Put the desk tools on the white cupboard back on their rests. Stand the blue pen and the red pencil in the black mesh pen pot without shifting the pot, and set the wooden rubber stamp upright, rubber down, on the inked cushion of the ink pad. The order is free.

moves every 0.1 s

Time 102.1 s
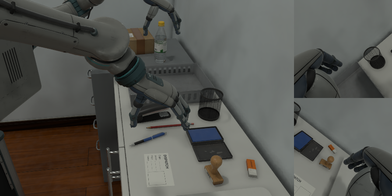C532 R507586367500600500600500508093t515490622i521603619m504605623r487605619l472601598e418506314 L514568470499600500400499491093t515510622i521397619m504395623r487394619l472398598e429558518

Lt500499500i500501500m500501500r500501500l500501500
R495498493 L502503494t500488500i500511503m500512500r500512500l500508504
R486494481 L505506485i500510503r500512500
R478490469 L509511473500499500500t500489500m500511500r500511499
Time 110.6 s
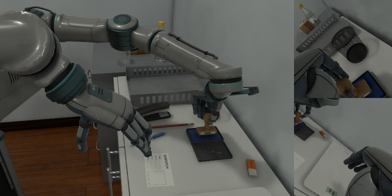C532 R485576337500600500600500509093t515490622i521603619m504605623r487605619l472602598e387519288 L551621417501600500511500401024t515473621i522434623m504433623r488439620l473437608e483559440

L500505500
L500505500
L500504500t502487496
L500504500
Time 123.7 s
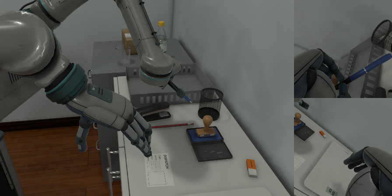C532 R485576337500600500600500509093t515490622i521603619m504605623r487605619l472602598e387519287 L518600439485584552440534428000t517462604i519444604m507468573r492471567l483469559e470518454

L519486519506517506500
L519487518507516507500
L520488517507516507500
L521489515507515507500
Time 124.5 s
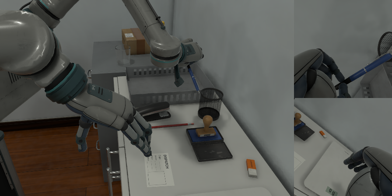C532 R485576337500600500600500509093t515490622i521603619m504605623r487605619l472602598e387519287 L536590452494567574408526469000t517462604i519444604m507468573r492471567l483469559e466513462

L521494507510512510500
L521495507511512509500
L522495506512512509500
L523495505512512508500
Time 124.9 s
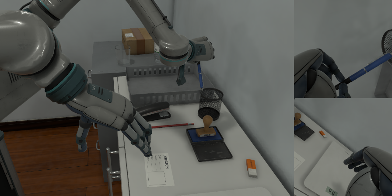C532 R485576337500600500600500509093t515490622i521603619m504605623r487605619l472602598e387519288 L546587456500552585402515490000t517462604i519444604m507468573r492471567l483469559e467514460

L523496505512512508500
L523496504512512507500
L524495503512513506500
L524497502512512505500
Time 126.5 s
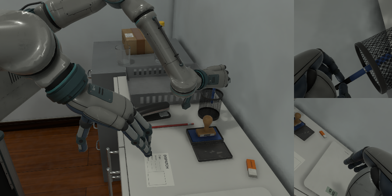C532 R485576337500600500600500509093t515490622i521603619m504605623r487605619l472602598e387519288 L564607458520527594402505520000t517462604i519444604m507468573r492471567l483469559e478531452

L500521500
L500515500
L500508500
hold
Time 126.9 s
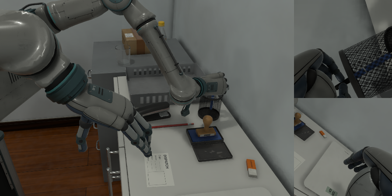C532 R485576337500600500600500509093t515490622i521603619m504605623r487605619l472602598e387519288 L564613458521527594402505520000t517462604i519444604m507468573r492471567l483469559e479535451

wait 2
Lt501498499i501502499r500500499
Lt501500500i500499500r500500501l500500501
Lt500503501i500498501r499500500l499500500
Lt499504500i499496501r500500499l500500499
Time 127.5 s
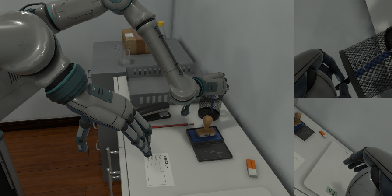C532 R485576337500600500600500509093t515490622i521603619m504605623r487605619l472602598e387519288 L564613458521527594402505520000t518463605i519443604m507468573r492471567l483469559e479535451

Lt499507500i499492501m500499503r500500502l500500502
Lt500503499i499494500r500499506l500499506
Lm500500507r499499506l500500505
Lm500500507r499498506l500500506
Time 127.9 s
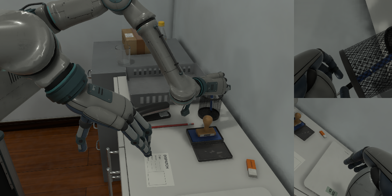C532 R485576337500600500600500509093t515490622i521603619m504605623r487605619l472602598e387519288 L564613458521527594402505520002t517468604i518436605m507467577r492471572l482469564e479535451

Lm500499506r499498504l500500505
Lr500499503
Lm500499503r500500502l500499502
Lm500499503l500499502
Lm500499503r500500501l500499502
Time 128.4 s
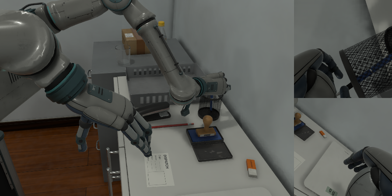C532 R485576337500600500600500509093t515490622i521603619m504605623r487605619l472602598e387519288 L564613458521527594402505520002t517468604i518436605m507466585r491469578l482469569e479535451

L499496498t499511502i498489500m500499502l500499502
L498488493t499513503i498486500m500498501
L500480488498502500500t499511502m500498501
L503475485494506501500
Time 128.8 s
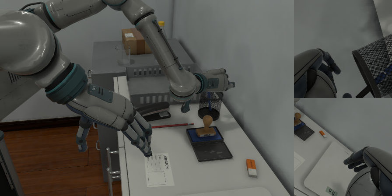C532 R485576337500600500600500509093t515490622i521603619m504605623r487605619l472602598e387519288 L564607454523529593403505522023t516481606i516423605m507464586r491469578l482468570e478532451

L506475485491511503500t500502500
L508479488489513504500e488485533
L509484490489514505500
L508488490489515505500
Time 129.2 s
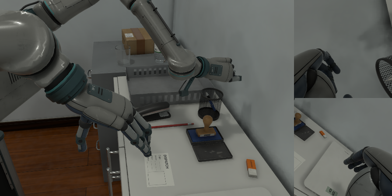C532 R485576337500600500600500509093t515490622i521603619m504605623r487605619l472602598e387519287 L568599449537545581408504540024t516482606i516422605m507463587r491469578l482468570e473525463

L506491489489514505500
L503493488489514506500
L501495488489515507500
L500498489489515508500
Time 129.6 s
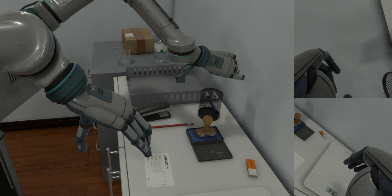C532 R485576337500600500600500509093t515490622i521603619m504605623r487605619l472602598e387519287 L569597443548561563419504558024t516482606i516422605m507463587r491469578l482468570e469524475

L498500489490515508500
L496503489491515509500e491497513
L493504489491514510500e491489503
L491505490491514510500e492485497
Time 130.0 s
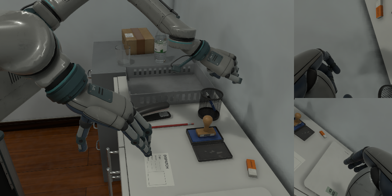C532 R485576337500600500600500509093t515490622i521603619m504605623r487605619l472602598e387519287 L567598437550575544432502574024t516482606i516422605m507463587r491469578l482468570e465523480

L491505492493512509500e494485493
L494503495495508506500e496486490
L495503497497506505500e497488489
L495503497497505504500e498488487
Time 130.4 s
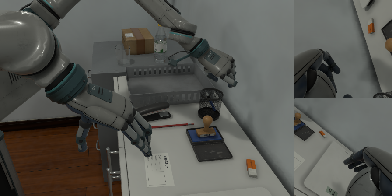C532 R485576337500600500600500509093t515490622i521603619m504605623r487605619l472602598e387519288 L564600434548581532442502582024t516482606i516422605m507463587r491469578l482468570e463517477

L497505495497505502500e499479463
L496504497497505503500e498470432
L491503498497508507500e497477432
L485505496496511510500e499492460
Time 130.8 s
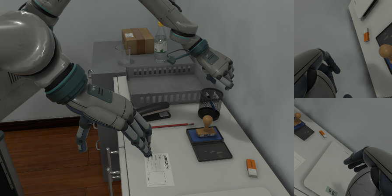C532 R485576337500600500600500509093t515490622i521603619m504605623r487605619l472602598e387519288 L561601432545586523451502587024t516482606i516422605m507463587r491469578l482468570e462508455

L481511497495513512500
L480514498494514513500
L479517499495515513500
L479519500497515513500
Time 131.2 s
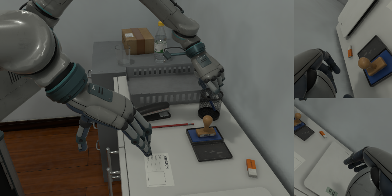C532 R485576337500600500600500509093t515490622i521603619m504605623r487605619l472602598e387519288 L552608431532594509470501595024t516482606i516422605m507463587r491469578l482468570e464509452

L478522501497514513500
L477524504497514513500
L476526507498514513500
L476527509499514513500
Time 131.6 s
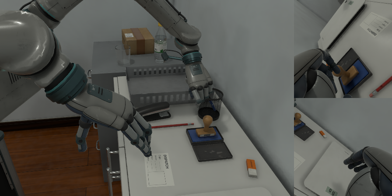C532 R485576337500600500600500509093t515490622i521603619m504605623r487605619l472602598e387519288 L541619433514599501491500600024t516482606i516422605m507463587r491469578l482468570e469516455

L477529509500513512500e514521502
L479530510500512511500e515523500
L485529507500509508500
L493526504500504504500
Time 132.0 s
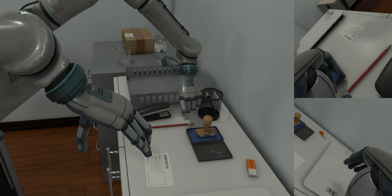C532 R485576337500600500600500509093t515490622i521603619m504605623r487605619l472602598e387519288 L533631436501600500506500600024t516482606i516422605m507463587r491469578l482468570e474525456

L498516501
L500506500
L500500499500500500500
hold
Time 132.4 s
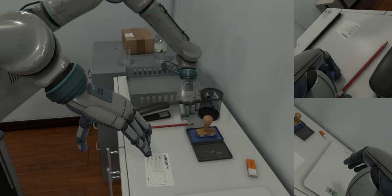C532 R485576337500600500600500509093t515490622i521603619m504605623r487605619l472602598e387519288 L532634437500600500506500600024t516482606i516422605m507463587r491469578l482468570e476528456

L500500500
L501506501
L501513501
L500516501
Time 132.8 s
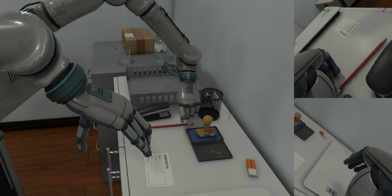C532 R485576337500600500600500509093t515490622i521603619m504605623r487605619l472602598e387519288 L532637437500600500506500600024t516482606i516422605m507463587r491469578l482468570e477530457

L500516500
L500513500
L500510500
hold
